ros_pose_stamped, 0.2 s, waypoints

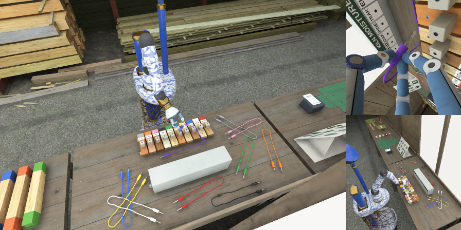R 555 77 143, 72 33 -61, -63 69 -36, 6, tips 0 -23 146, 7 2 148, -2 0 145. Base. Camera 1195 -158 1092, -61 17 -77, 31 95 -3
pose: {position: {x: 0.5555, y: 0.0771, z: 0.1427}, orientation: {x: -0.396, y: 0.806, z: -0.009, w: 0.441}}
gripper: {position: 0.0058}
thumb: {thumb_x: 0.0000, thumb_y: -0.0231, thumb_z: 0.1457}
index: {index_x: 0.0069, index_y: 0.0018, index_z: 0.1479}
middle: {middle_x: -0.0025, middle_y: 0.0003, middle_z: 0.1446}
base: {forward: 0.0000, left: 0.0000, turn_left: 0.000}

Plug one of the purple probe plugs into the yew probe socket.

pose: {position: {x: 0.5326, y: 0.0757, z: 0.1455}, orientation: {x: -0.343, y: 0.803, z: 0.065, w: 0.483}}
gripper: {position: 0.0179}
thumb: {thumb_x: 0.0000, thumb_y: -0.0056, thumb_z: 0.1377}
index: {index_x: -0.0209, index_y: -0.0120, index_z: 0.1269}
middle: {middle_x: 0.0184, middle_y: -0.0106, middle_z: 0.1278}
